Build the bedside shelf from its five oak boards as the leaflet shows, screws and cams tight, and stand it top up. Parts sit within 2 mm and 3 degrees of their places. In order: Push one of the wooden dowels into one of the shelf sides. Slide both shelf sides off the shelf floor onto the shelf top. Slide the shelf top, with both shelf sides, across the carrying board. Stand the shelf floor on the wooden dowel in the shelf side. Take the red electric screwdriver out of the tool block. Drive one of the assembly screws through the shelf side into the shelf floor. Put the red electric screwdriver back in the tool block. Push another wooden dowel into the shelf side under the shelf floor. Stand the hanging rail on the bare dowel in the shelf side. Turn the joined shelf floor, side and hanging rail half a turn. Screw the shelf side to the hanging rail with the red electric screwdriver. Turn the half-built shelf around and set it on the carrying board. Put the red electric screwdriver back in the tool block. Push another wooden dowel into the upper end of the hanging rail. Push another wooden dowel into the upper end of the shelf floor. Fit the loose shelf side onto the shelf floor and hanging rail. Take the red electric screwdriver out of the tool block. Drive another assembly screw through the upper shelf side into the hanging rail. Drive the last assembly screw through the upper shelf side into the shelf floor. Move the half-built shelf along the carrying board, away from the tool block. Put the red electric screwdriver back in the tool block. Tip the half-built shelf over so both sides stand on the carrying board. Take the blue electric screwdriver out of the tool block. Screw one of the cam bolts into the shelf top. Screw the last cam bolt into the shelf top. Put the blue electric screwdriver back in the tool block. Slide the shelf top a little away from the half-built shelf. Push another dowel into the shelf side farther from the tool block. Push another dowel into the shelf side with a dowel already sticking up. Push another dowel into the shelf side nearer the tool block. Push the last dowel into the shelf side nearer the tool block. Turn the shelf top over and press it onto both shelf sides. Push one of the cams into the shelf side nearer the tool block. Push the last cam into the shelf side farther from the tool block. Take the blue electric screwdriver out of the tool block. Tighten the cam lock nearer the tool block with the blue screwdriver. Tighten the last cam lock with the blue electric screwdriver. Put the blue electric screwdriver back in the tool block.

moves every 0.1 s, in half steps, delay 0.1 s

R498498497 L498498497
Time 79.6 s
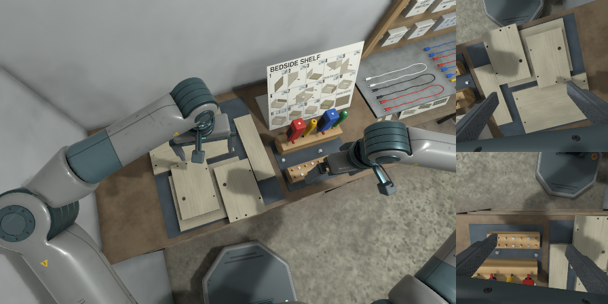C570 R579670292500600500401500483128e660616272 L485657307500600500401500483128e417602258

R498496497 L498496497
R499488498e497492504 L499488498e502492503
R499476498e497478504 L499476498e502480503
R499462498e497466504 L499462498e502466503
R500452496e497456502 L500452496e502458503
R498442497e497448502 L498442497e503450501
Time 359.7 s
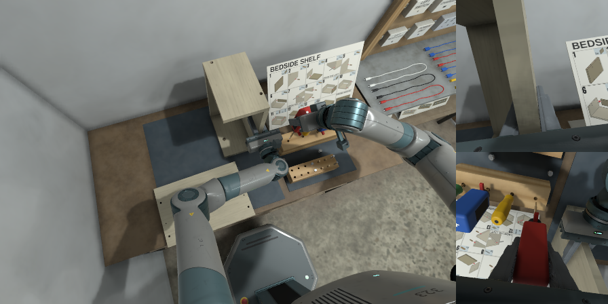C570 R564678347484589544406500465042e652654309 L523694369469500595595500531018e475663266

R534490454492442493500
R539498443490432494500
R542500435488428500500
R542500428488426502500
R544500423491424505500e600466449
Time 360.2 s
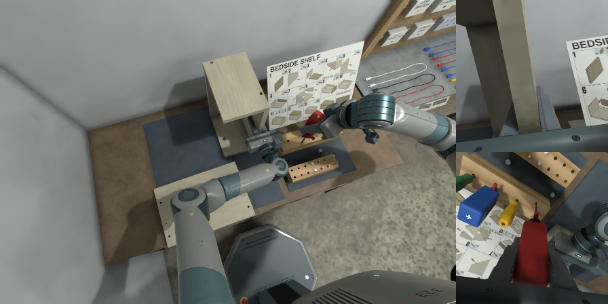C570 R572677336471592527432500427042e672643305 L523694369469500595595500531018e475663266

R544498420496424509500
R547496416501424511500
R550496417506426510500
R551504423509432508500
R547518432508440507500
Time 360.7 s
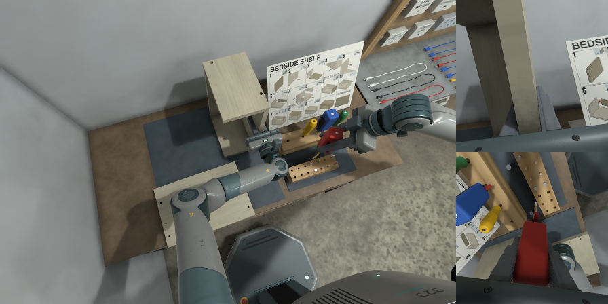C570 R582677319456589505482497402042e694633292 L523694369469500595595500531018e474663266

R532536455506460503500
R514546476
R504538491
hold
hold
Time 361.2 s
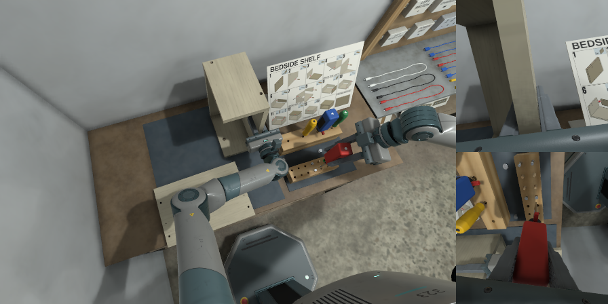C570 R588685312453588498505500400042e699632286 L523694369469500595595500531018e474663266

hold
hold
R499512498499498498500
R497524499
R496528497
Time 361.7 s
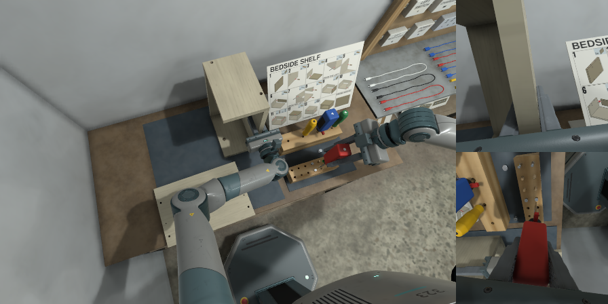C570 R588687312454589497505500400042e699633286 L523694369469500595595500531018e474663266

R498520497
R498514497
R498510497
hold
hold
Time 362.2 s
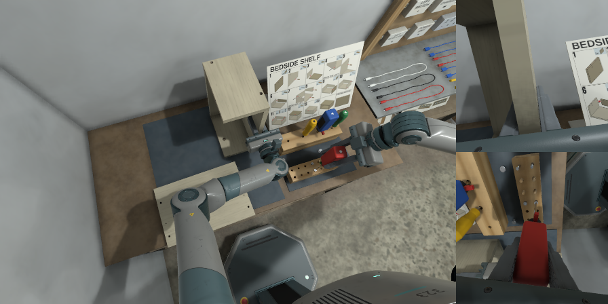C570 R587691312454589497505500400042e698634285 L523694369469500595595500531018e474663266

hold
hold
hold
R499498498
hold
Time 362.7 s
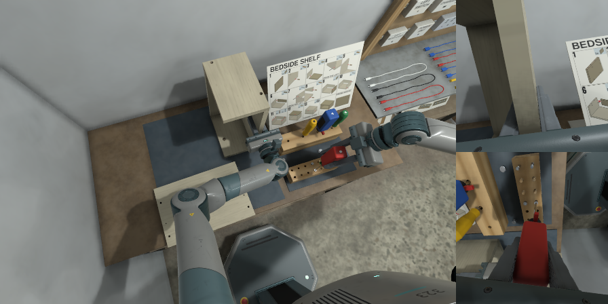C570 R587691312454589497505500400042e698634285 L523694369469500595595500531018e475663266

hold
R498498497
R498496497
R498490497
R498482497
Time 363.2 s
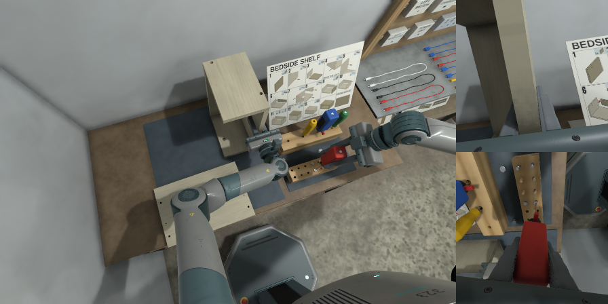C570 R587691312454589497505500400042e698634285 L523694369469500595595500531018e474663266

R499474498
R499470498
R499464498
R500460496
R500458496
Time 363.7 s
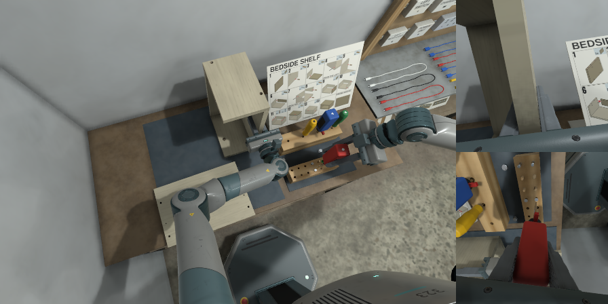C570 R587685312454589497505500400042e698632287 L523694369469500595595500531018e474663266

R498456497
R499450498
R499448498
R501460497
hold
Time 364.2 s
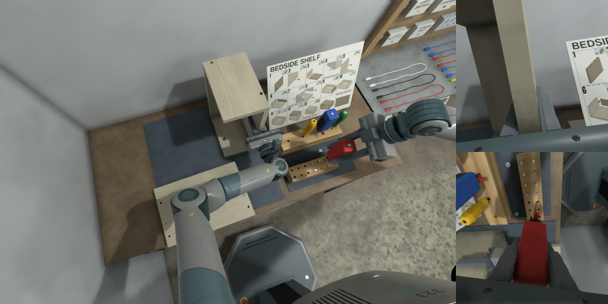C570 R587676312454589497505500400042e698628289 L523694369469500595595500531018e475663266

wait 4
R498496497
R496496497
hold
hold
hold
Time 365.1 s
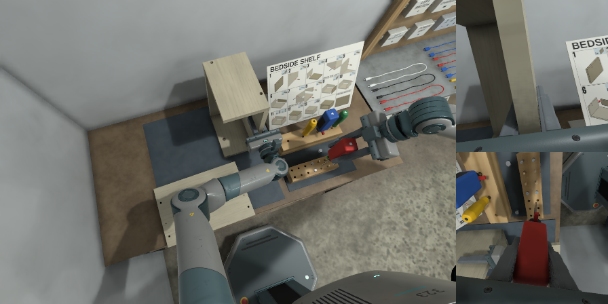C570 R587675312454589497505500400042e698628290 L523694369469500595595500531018e474663266

R500518500493496499500
R500538500487494501500
R499554498493498499500
R500552496509506500500
R501534493
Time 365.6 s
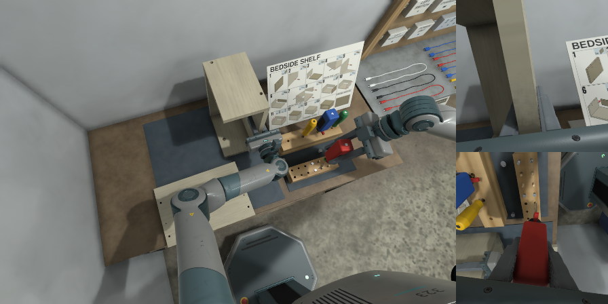C570 R587683313454589494506496400042e697632288 L523694369469500595595500531018e474663266

hold
hold
hold
R500510500
R502524499502498499500
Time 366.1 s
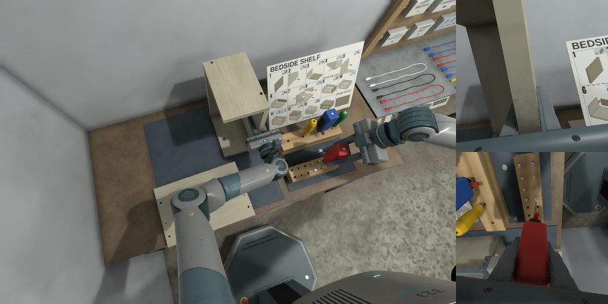C570 R587686312454589498505500400042e698632287 L523694369469500595595500531018e474663266

R501526497
R501520497
R501514497
R499510498
R498504497
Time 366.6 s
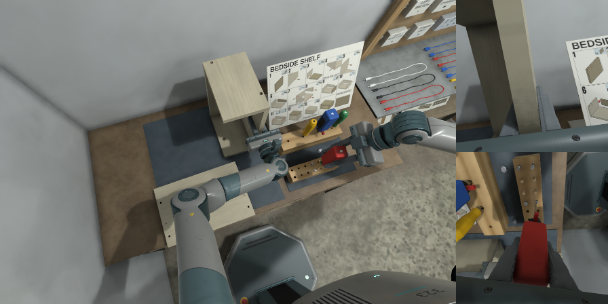C570 R587691313454589498506501400042e698634286 L523694369469500595595500531018e474663266

hold
hold
hold
R501504497
hold
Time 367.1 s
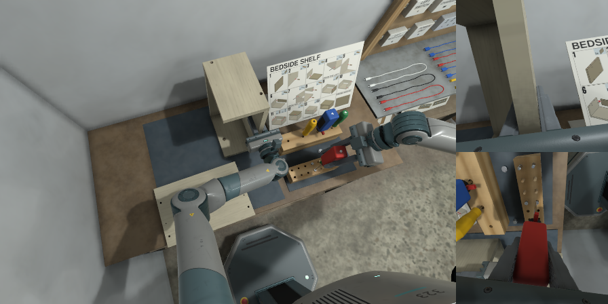C570 R587691312454589498506501400042e698634286 L523694369469500595595500531018e475663266

R500506496
hold
hold
R498506497
hold
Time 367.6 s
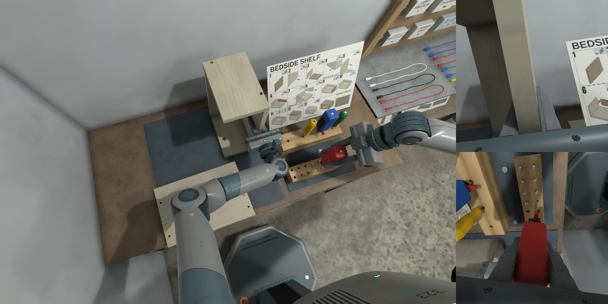C570 R587691313455589499505501400042e698634286 L523694369469500595595500531018e475663266

hold
hold
hold
R497508495
R497508495
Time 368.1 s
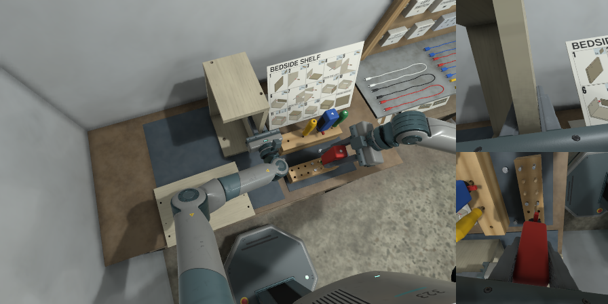C570 R587691313455589499505501400042e698634286 L523694369469500595595500531018e475663266

hold
hold
hold
hold
R498508497
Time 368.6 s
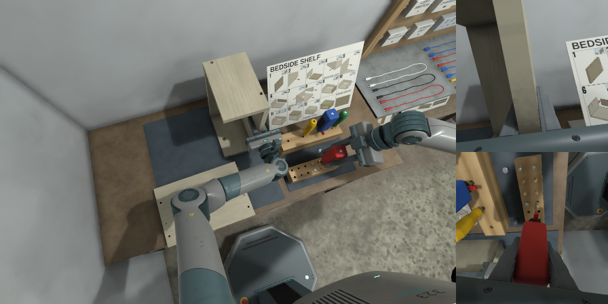C570 R588691313455589499505501400042e698634286 L523694369469500595595500531018e475663266

R499506498
hold
hold
hold
hold
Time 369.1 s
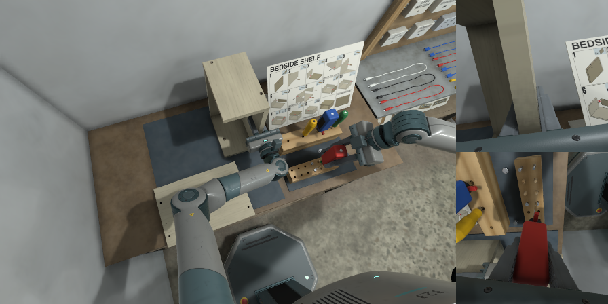C570 R588691313455589498505501400042e698634286 L523694369469500595595500531018e475663266

R496500497
R498492497
R498482497
R498472497
R498464497
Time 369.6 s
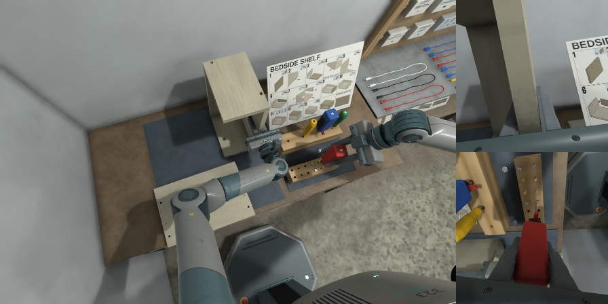C570 R587689313454589498505500400042e698633286 L523694369469500595595500531018e474663266

R500460496
R501458497
R499454498
R498450497
R498448497
